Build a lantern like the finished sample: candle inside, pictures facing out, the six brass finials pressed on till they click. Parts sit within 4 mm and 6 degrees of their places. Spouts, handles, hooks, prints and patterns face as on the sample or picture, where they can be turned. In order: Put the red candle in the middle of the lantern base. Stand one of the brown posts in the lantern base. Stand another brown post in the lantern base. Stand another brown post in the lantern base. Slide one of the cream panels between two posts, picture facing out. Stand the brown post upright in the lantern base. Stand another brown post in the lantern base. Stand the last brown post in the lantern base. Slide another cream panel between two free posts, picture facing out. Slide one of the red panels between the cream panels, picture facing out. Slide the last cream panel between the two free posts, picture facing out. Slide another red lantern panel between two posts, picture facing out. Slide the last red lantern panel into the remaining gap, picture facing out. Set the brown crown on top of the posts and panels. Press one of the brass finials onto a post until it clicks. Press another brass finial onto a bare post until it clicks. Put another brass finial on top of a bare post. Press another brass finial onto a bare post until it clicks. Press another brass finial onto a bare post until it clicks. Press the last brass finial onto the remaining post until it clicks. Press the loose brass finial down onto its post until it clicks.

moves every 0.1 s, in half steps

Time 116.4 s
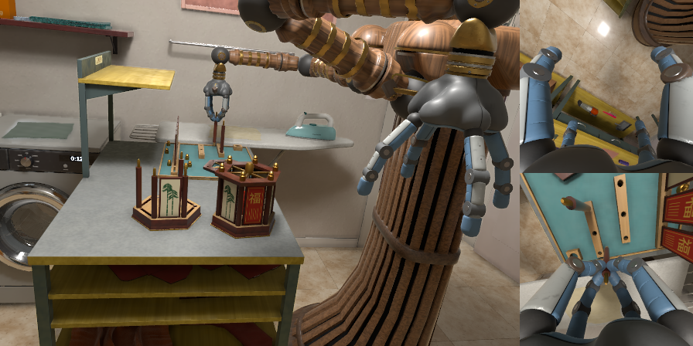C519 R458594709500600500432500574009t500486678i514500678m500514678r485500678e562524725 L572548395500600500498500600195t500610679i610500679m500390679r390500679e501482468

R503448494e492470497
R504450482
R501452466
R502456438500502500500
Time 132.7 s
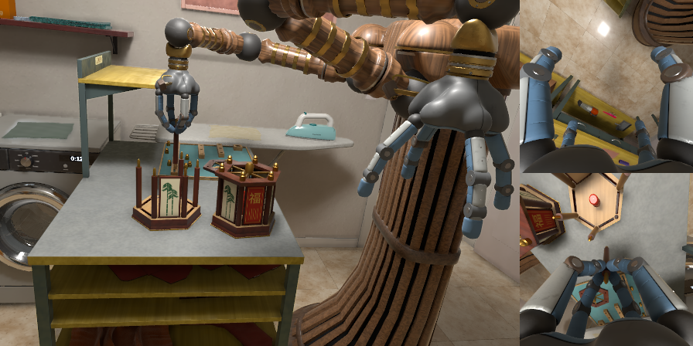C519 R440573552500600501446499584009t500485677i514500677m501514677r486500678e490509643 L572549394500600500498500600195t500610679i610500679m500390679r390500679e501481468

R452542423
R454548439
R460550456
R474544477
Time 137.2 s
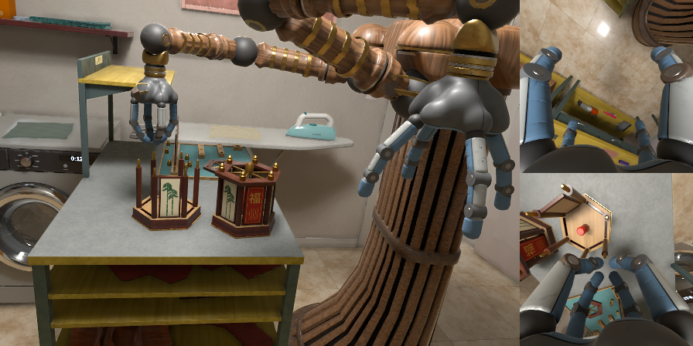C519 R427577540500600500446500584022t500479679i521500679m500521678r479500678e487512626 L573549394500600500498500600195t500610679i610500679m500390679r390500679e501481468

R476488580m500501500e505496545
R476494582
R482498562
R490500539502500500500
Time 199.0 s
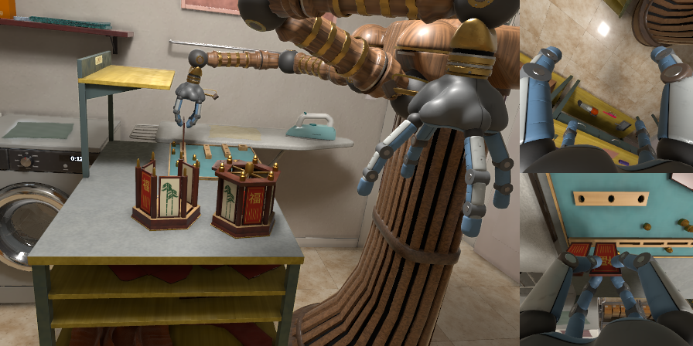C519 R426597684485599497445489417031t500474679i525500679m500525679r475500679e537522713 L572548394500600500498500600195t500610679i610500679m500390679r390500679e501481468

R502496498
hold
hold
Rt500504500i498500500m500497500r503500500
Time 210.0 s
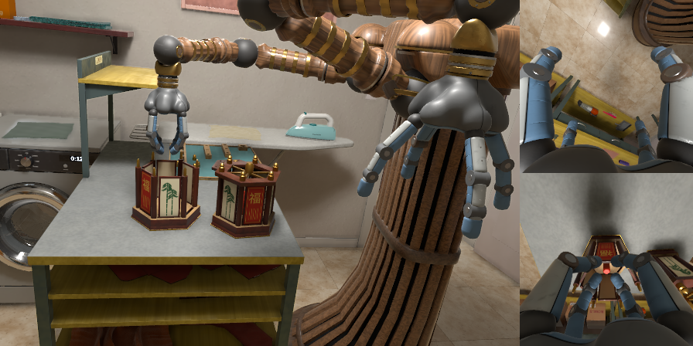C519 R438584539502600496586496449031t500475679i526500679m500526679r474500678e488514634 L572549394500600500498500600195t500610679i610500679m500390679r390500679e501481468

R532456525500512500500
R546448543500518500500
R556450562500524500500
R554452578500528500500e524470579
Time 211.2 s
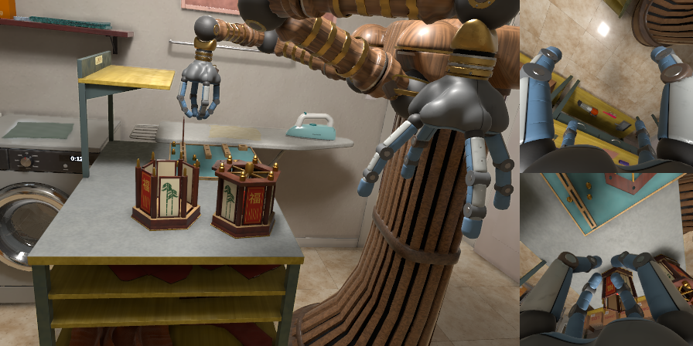C519 R451567595494600495541498409031t500475679i526500679m500526679r474500678e510501684 L572549394500600500498500600195t500610679i610500679m500390679r390500679e501481467

R485506605500526502500e544508557
R485506605500526502500e545508553
R486506603500526504500e547508551
R486506603499526506500e547508547
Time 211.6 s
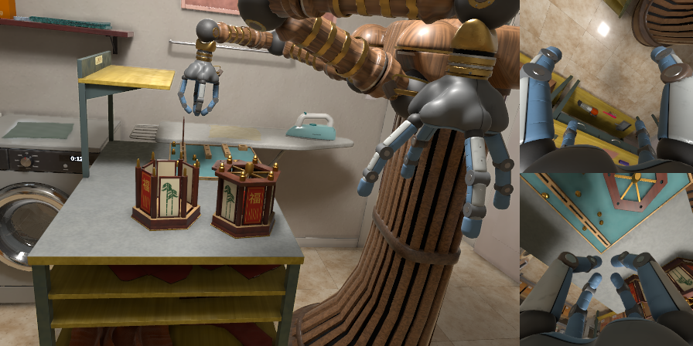C519 R448569615492600496524498403031t500475679i526500679m500526679r474500678e522503698 L572549394500600500498500600195t500610679i610500679m500390679r390500679e501481467

R486504603499526506500e548512545
R486506603498526504500e546512541
R486506603498526504500e545510537
R486506603498524504500e541512532
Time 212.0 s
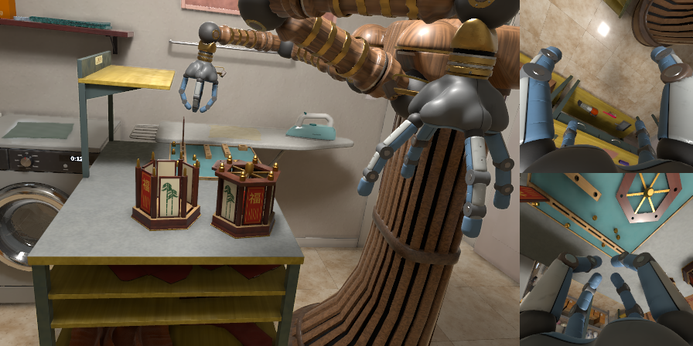C519 R443571642487599496502496400031t500475679i526500679m500526679r474500678e533505708 L572549394500600500498500600195t500610679i610500679m500390679r390500679e501481467

R486506603498524504500e537514528
R486506603497526506500e538512526
R486504601497526506500e536514524
R486506601497526506500e528516519
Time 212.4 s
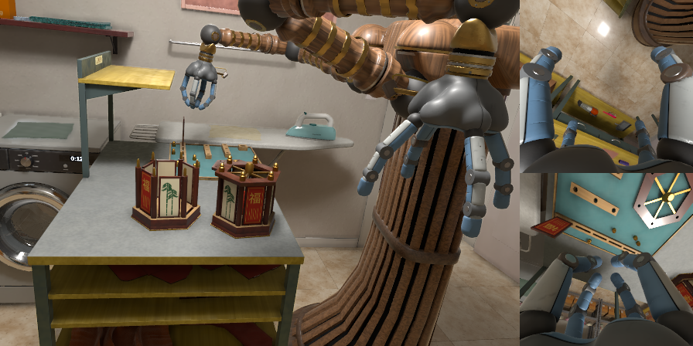C519 R439572665483598496483493402031t500475679i526500679m500526679r474500678e543508715 L572548394500600500498500600195t500610679i610500679m500390679r390500679e501481468

R482510601498526504500e523514514
R478512600498526504500e515514510
R474516598495528506500e507520507
R469524591495528506500e496526502
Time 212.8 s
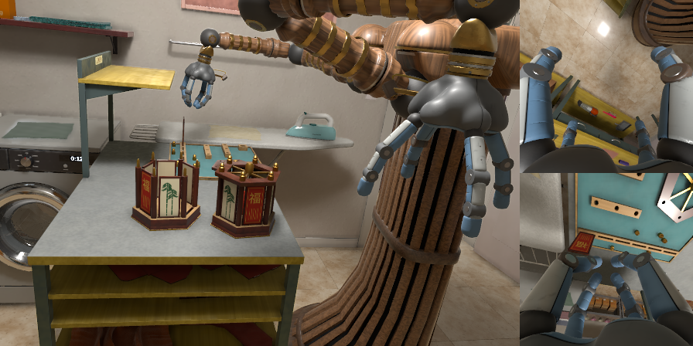C519 R433576687480598496463488408031t500475679i526500679m500526679r474500678e548511718 L572548394500600500498500600195t500610679i610500679m500390679r390500679e501481468

R461532585496528504500e484528494
R457536568496526502500e473530487
R457536546498522502500e466526482
R467534525500514502500e468520483
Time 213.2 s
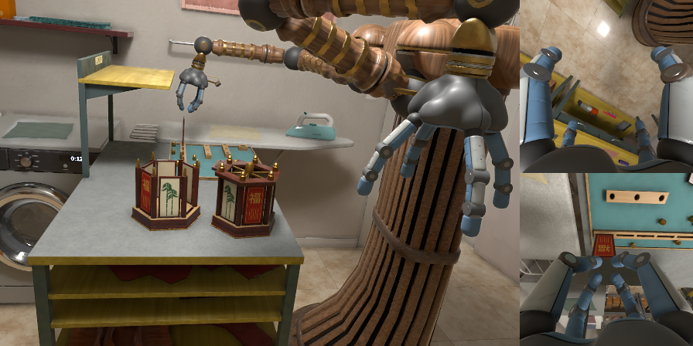C519 R424583701479598495448485416031t500475679i526500679m500526679r474500678e544517716 L572548395500600500498500600195t500610679i610500679m500390679r390500679e501481468

R485528509502508502500
R496516500
hold
hold
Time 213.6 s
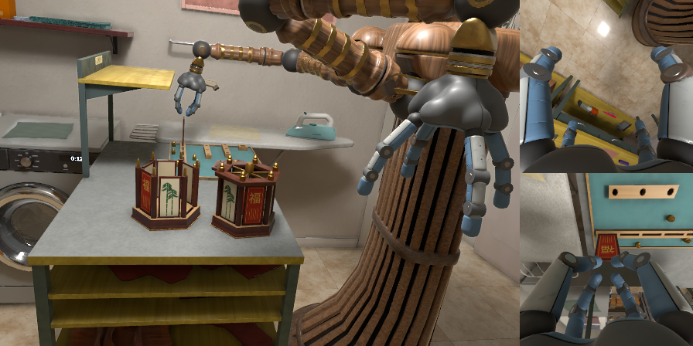C519 R422588702478597497445485418031t500475679i526500679m500526679r474500678e542520716 L573548394500600500498500600195t500610679i610500679m500390679r390500679e501482468

R502498496500500500500
hold
R500506496500502500500 Le496496504
R502516496498506500500
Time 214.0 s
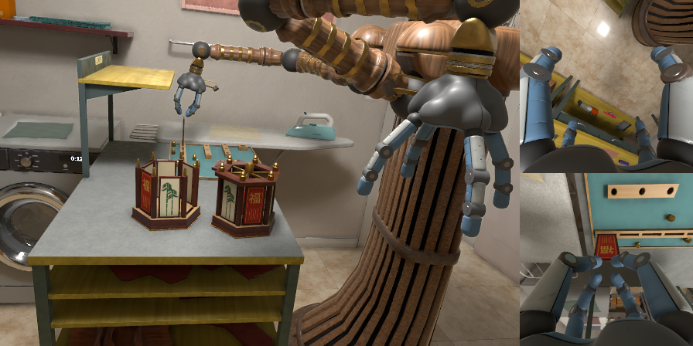C519 R422589702478597497444484419031t500475679i526500679m500526679r474500678e542520715 L572548394500600500498500600195t500610679i610500679m500390679r390500679e501482468

R503524494498506500500
R502530496
R502524498500502498500
R504520498501500494500
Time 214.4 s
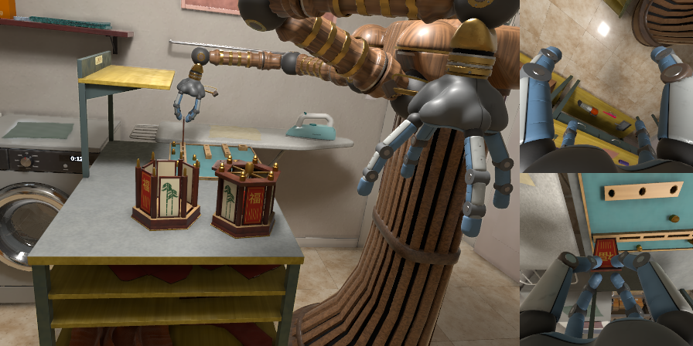C519 R422596702479598496442485420031t500475679i526500679m500526679r474500678e541523715 L572548394500600500498500600195t500610679i610500679m500390679r390500679e501481468

R504514498501500492500
R504508496501500490500
R504502498503500490500
hold
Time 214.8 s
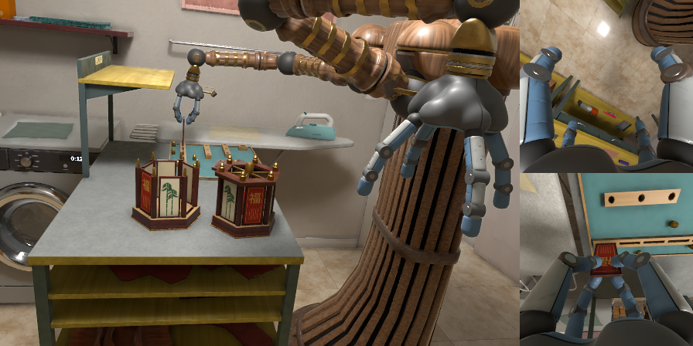C519 R423598702486599498441490420031t500475679i526500679m500526679r474500678e537523713 L572548394500600500498500600195t500610679i610500679m500390679r390500679e501481468

R502496498
hold
hold
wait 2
R501498494
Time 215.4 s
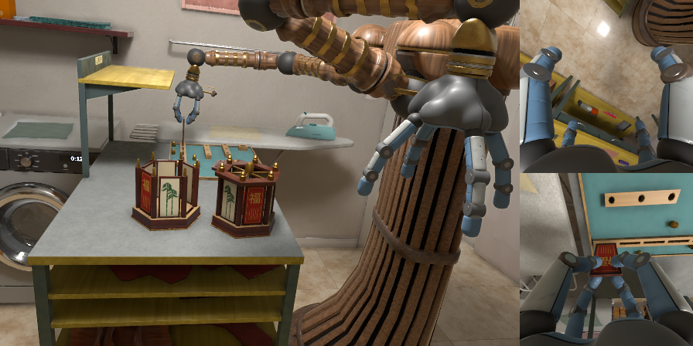C519 R423597702486599498441490420031t500475679i526500679m500526679r474500678e537523712 L572548394500600500498500600195t500610679i610500679m500390679r390500679e501481468

hold
hold
hold
Rt500505500i495500500m500496500r503500501
Rt500510500i490500500m500490500r509500501
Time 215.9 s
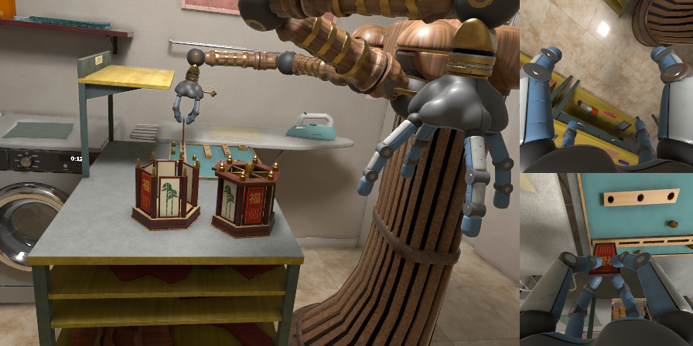C519 R422598701486599498441490420030t500476679i525500679m500525679r474500679e537523712 L572548394500600500498500600195t500610679i610500679m500390679r390500679e501481468

Rt500511500i488500500m500488500r511500500
Rt500506500i494500500m500494500r506500500
Rt500504499i495500499m500494499r507500499
Rt500505497i493501496m500493496r508500496
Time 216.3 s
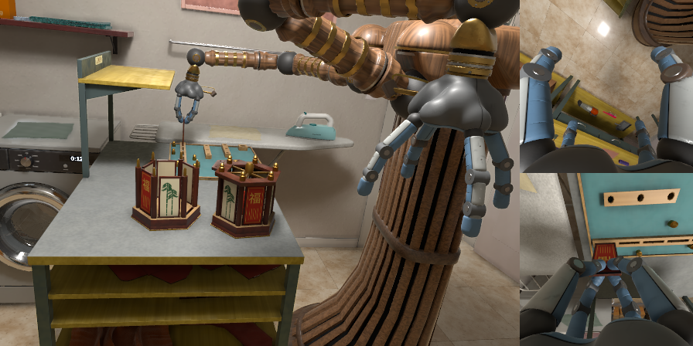C519 R422597701486599498441490420012t500485679i516499680m500517680r482500680e537523712 L572548394500600500498500600195t500610679i610500679m500390679r390500679e501481468

Rt500510494i484501491m500485491r516500491
Rt500515490i478501485m501479486r522499485
Rt500514491i480502487r520497487
Rt500513492i483502489m503482488
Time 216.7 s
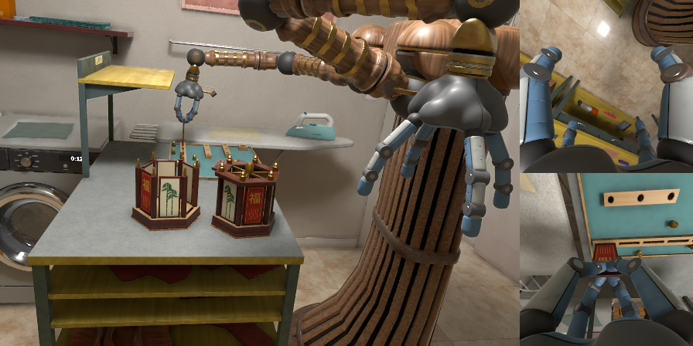C519 R422598701486599498441490420006t500488677i512498677m498513677r486502678e537523712 L572548394500600500498500600195t500610679i610500679m500390679r390500679e501481468

Ri483503490r518495489
Rt500512493
hold
R506494499t500518488i476504483m503475482r525494482e496494500
R514488499t500523484i468504476m503467475r533494475e502490502
R518480500t500524483i468504475r534494474e506488505
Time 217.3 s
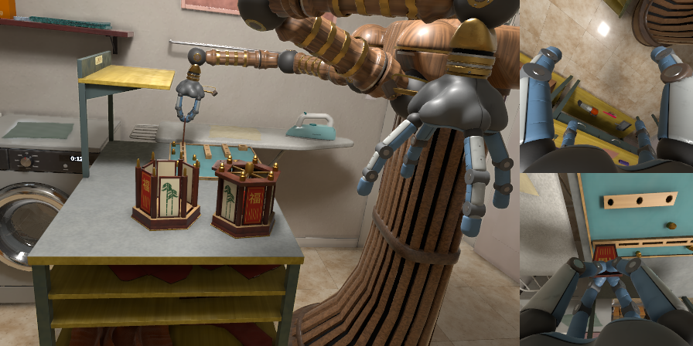C519 R424597701486599498441490420005t500488677i511498677m498513677r487502677e538522713 L572548394500600500498500600195t500610679i610500679m500390679r390500679e501481468

R514472499i468504475m504467475
R508464501
R504456498
R509446489i468505475r533493474
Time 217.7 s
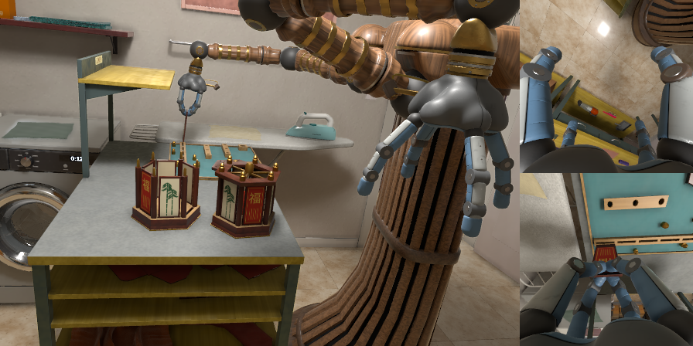C519 R425588701486599498441490420005t500488677i511498677m498512677r487502677e540518714 L572548394500600500498500600195t500610679i610500679m500390679r390500679e501481468

R523432476e510464503
R536422463r533492474e516454506
R547418453e523456508
R548418445e521460506
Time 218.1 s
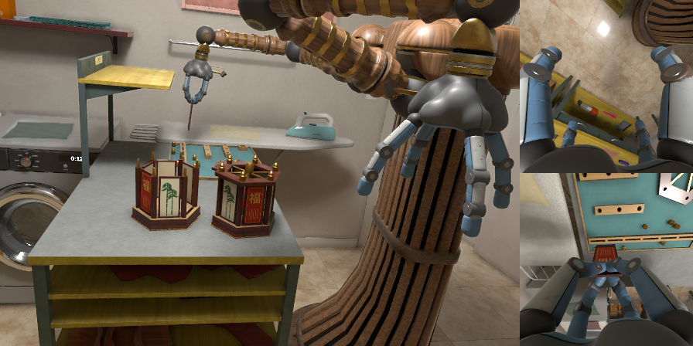C519 R433571692485599498441490420004t500488677i511498677m498512677r487502677e545509716 L572548394500600500498500600195t500610679i610500679m500390679r390500679e501481468

R547422436498500498500i468506475m505468475r533491474e512456499
R540436426498502498500e503462494
R527458408498504498500e485472486
R518478397498506496500e474480481
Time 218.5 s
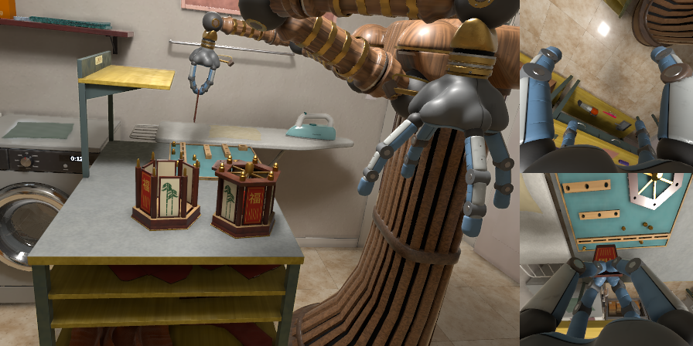C519 R441560675486599498439490421004t500488677i511498677m498512676r487502677e548500716 L573549394500600500498500600195t500610679i610500679m500390679r390500679e501481468

R515490391498506496500t499524483i468507475r533490474e464484476
R515490389498506498500e459482472
R515490391498508498500e455486469
R515490393498508498500t499524483m506468475r533489474e451488465
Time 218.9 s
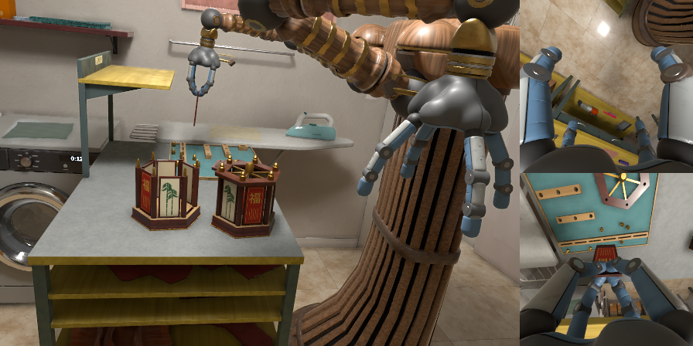C519 R443558653488599499435491425004t500488677i511498677m498512676r487502677e540495711 L572549394500600500498500600195t500610679i610500679m500390679r390500679e501481468

R515492393498506498500e448488461
R515492393498506498500e448488459
R513490393498506498500e446486454
R513492393498506498500t499524483i468508475m507468476r533488474e447486450
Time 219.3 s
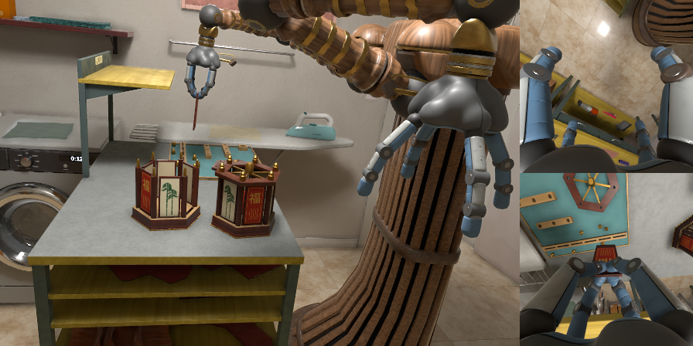C519 R447556626490599499430492429004t500488677i511498677m498512676r487502677e530491702 L572549394500600500498500600195t500610679i610500679m500390679r390500679e501481468

R515492393498508498500e445488446
R515492393498508498500e446490442
R515490395498506498500t499524483i468509475r533487474e446488438
R515490395498506498500e446490434
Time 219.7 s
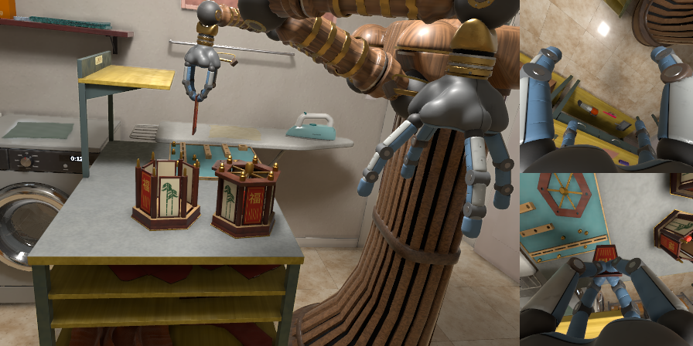C519 R450555602491600500426493433004t500488677i511498677m498512676r487501677e519487689 L572549394500600500498500600195t500610679i610500679m500390679r390500679e501481468

R515490395498506498500e447490428
R515492395498506498500e449492424
R515492395500506498500t499524482m508468476r533486474e452492423
R515492395500508500500t499524482i468510475e454494419
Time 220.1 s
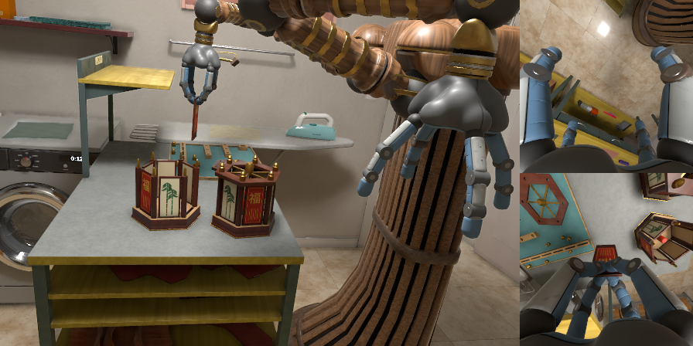C519 R452553578493600500423495437004t500488677i511498677m498512676r487501677e508484673 L572549394500600500498500600195t500610679i610500679m500390679r390500679e501481468

R515492395498508500500t499524482r533485474e452510417
R514490397498506498500t499524482m508469476e450534419
R514492397498506498500t499524482
R514492397498508500500t499524482
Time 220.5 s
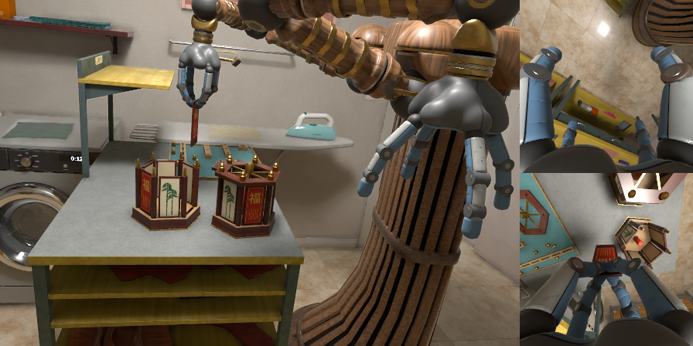C519 R455552554495600500419496442005t500488677i511498677m498512676r487501677e498487654 L572549394500600500498500600195t500610679i610500679m500390679r390500679e501481468

R514490397500508500500t499524483r533484474e472498403
R514490397500506500500t499525483i468511475e476496397
R515492395498506500500t499525483m509469477e482500400
R514494401498506500500t498525483e486504402
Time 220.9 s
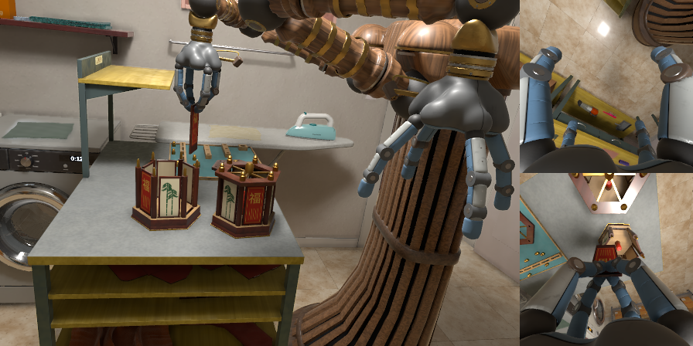C519 R458550533496600501416497446005t500488677i511498677m498512676r487501677e493486632 L573549394500600500498500600195t500610679i610500679m500390679r390500679e501481468

R513492413498506500500t498525482e491504411
R511496433498504500500t498525482r532483474e495506429
R508504461498502500500t498525482
R506508484t498525482i468512475
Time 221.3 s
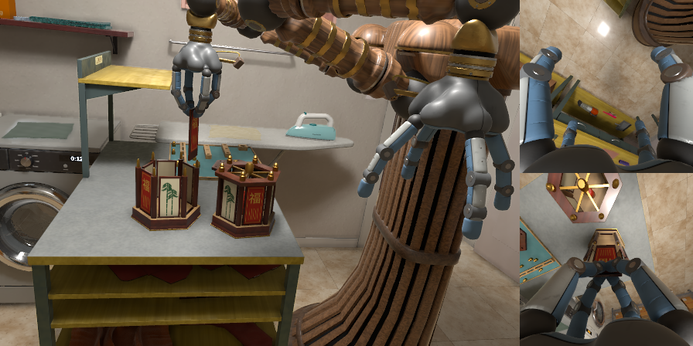C519 R460551516497600501414498449005t500488677i511498677m498512676r487501677e492487617 L572549394500600500498500600195t500610679i610500679m500390679r390500679e501481468

R504506498t498525482m510469477
Rt498525482r532482474
R502498502t498525482
Rt498525482
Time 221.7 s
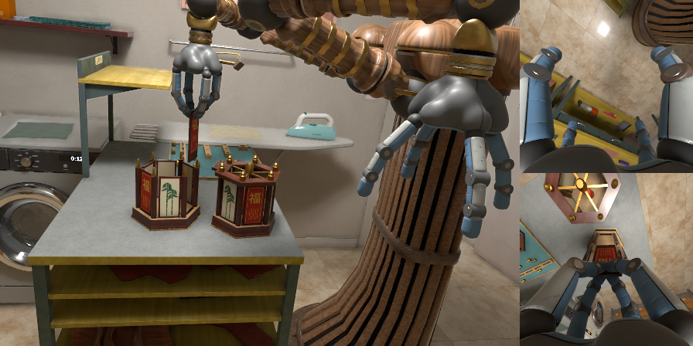C519 R460551516497600501414497449005t500488677i511498677m498512676r487501677e492488616 L572549394500600500498500600195t500610679i610500679m500390679r390500679e501481468

R502502500t498525482
R502512502500502502500t498525482
R502528504502504502500t498525482
R502548504502504502500t498525482i468513475m511470477
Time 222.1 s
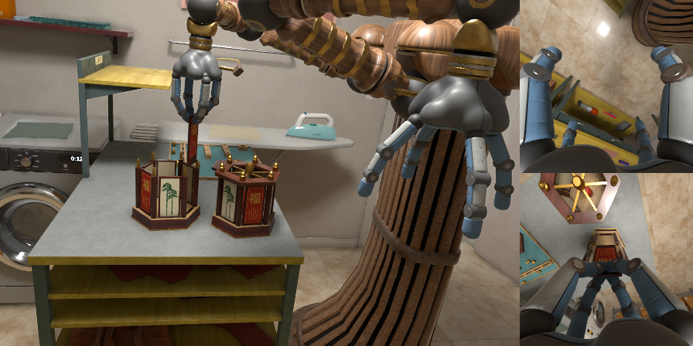C519 R460556516496600501413497450005t500488677i511498677m498512676r487501677e491489616 L572549394500600500498500600195t500610679i610500679m500390679r390500679e501481468

R504562504t498525482e492528499
R504570504t498525482e492532501
R502572502t498525482e490538497
R502572502t498525481e490542499
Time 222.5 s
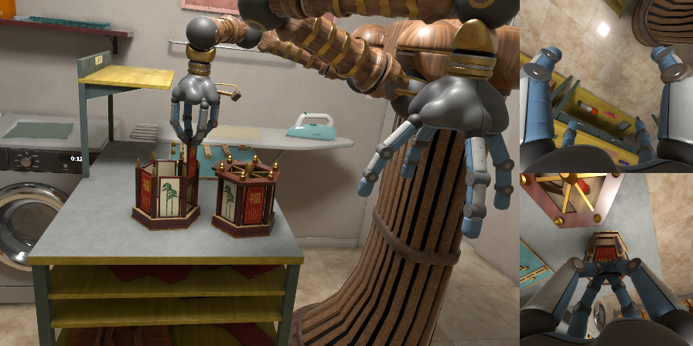C519 R460573516495600502413497451005t500488677i511499677m498512676r487501677e489496617 L572549394500600500498500600195t500610679i610500679m500390679r390500679e501481468

R504570502t498525481r532481474e492542501
R504568502t498525481e492540495
R502558504t498525482e494536497
R502540502t498525482m512469477e496526498
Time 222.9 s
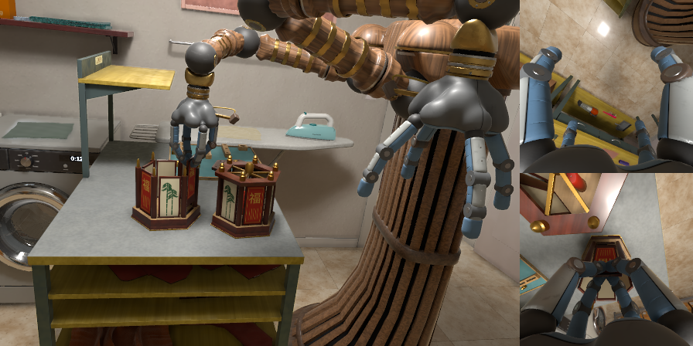C519 R460587517495600502413497450005t500488677i511499677m498512676r487501677e488504617 L572549394500600500498500600195t500610679i610500679m500390679r390500679e501481468

R504524502t498525482
R504508502t498525482i468514475
Rt498525482
Rt498525482
Rt498525482
Rt498525481
Rt498526481m513469477
R502498504t498526481
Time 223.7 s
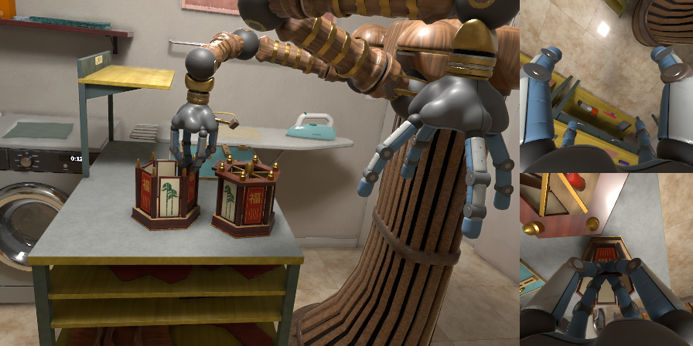C519 R460589517495600502413497451005t500488677i511499677m499512677r487501677e488506617 L572549394500600500498500600195t500610679i610500679m500390679r390500679e501481468

Rt498526482
R504498504t498525482
Rt498526481
Rt497526481
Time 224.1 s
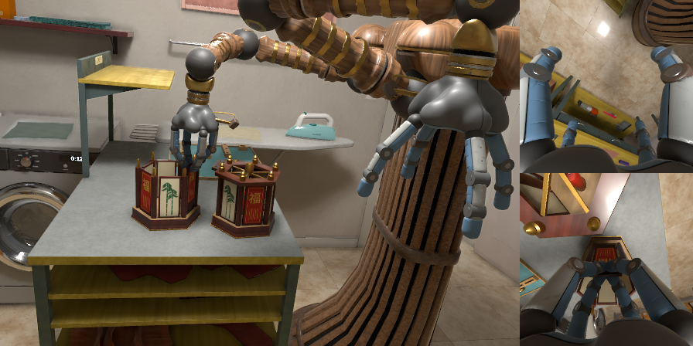C519 R460589517495600501413497451005t500488677i511499677m499512677r487501677e488506617 L572549394500600500498500600195t500610679i610500679m500390679r390500679e501481468

R502498502500502500500t497526481i469515475
R502502500t497526481
R502508500498500500500t497526481
R502512500t497526481m514469476
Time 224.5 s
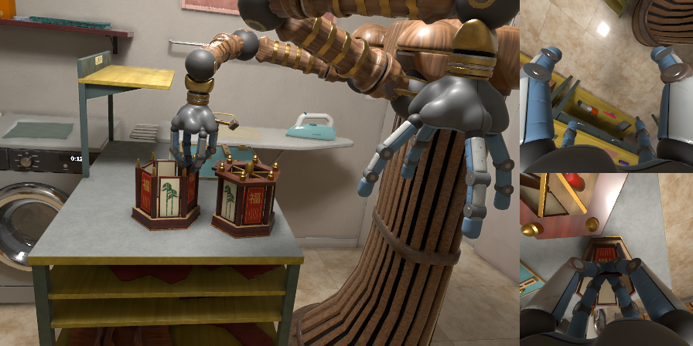C519 R460590517496600501413497451005t500488677i511499677m499512677r487501677e487507617 L572549394500600500498500600195t500610679i610500679m500390679r390500679e501481468

R502514502t497526481
R502516502t497526481
R502518502t497526481
R504520502t497526481
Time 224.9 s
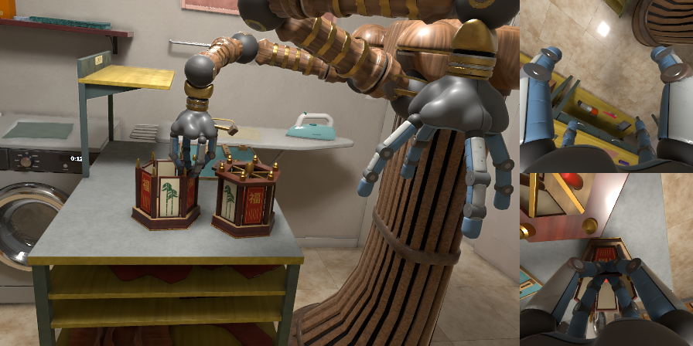C519 R460594517496600501413497451005t500488677i511499677m499512677r487501677e487509617 L572549394500600500498500600195t500610679i610500679m500390679r390500679e501481468

R504518502t497526481
R502512502t497526481
Rt497526481i469516475
Rt497526481
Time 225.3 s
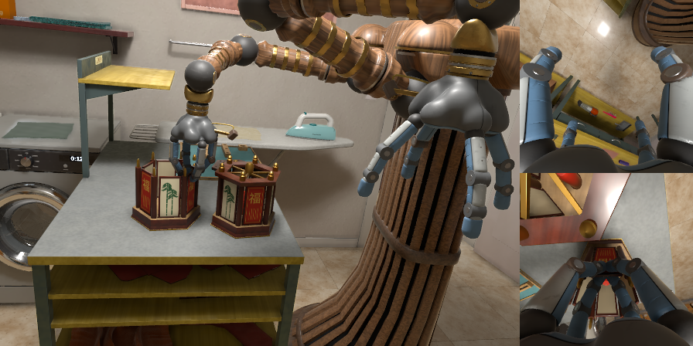C519 R460597517496600501413497451005t500488677i511499677m499512677r487501677e487511617 L573549394500600500498500600195t500610679i610500679m500390679r390500679e501481468

Rt497526481
Rt497526481m515469476
R502504502t497526481
R502506502t497526481
Rt497526480e500500496
Rt497526480
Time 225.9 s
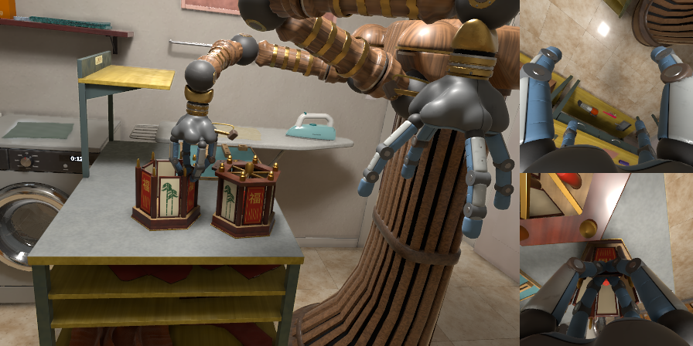C519 R460597517495600501413496451005t500488677i511499677m499512677r487501677e487511617 L573549394500600500498500600195t500610679i610500679m500390679r390500679e501481468

Rt497526481
Rt497526481
Rt497522484i471509478m513473480r530488477
R502504502t499510494i488505492m504488493r513492492
R502500502t500499500i500501500m500500501r500499500
R502498502t500499500i501500500m500501500r499500500
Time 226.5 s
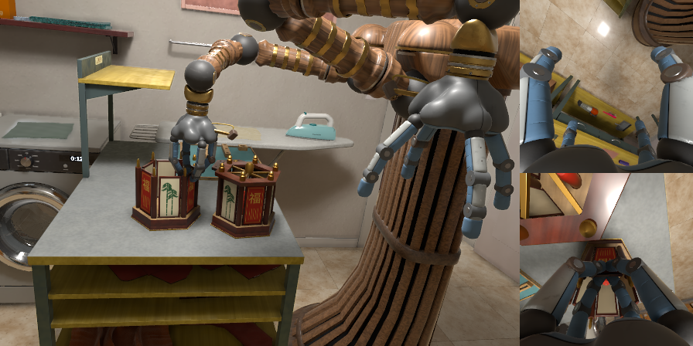C519 R460597517496600501413496451006t500487677i512498677m498513677r486501677e487510617 L572549394500600500498500600195t500610679i610500679m500390679r390500679e501481468

Rt500499500i502501500m501502500r499500500
R504500502t500499499m501502499r499499499
R504498502t500496499i505501499m501504499r496499499
R504486502t500487500i514502500m502513500r488498500
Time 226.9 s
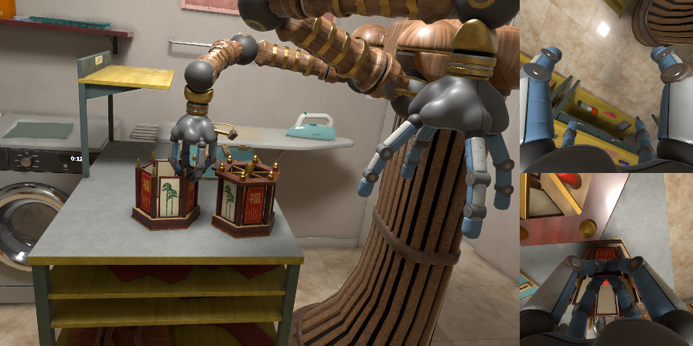C519 R460597517496600501413497451012t500484677i515498677m498516677r483502677e487510617 L572549394500600500498500600195t500610679i610500679m500390679r390500679e501481468

R502470502t500485501i516502501m503514501r486498501
R502448502t500491502i510501502m502510502r491499502
R504428502m500504502r497500502e504466496
R505428513t500501501i500500501m500500501e506462505
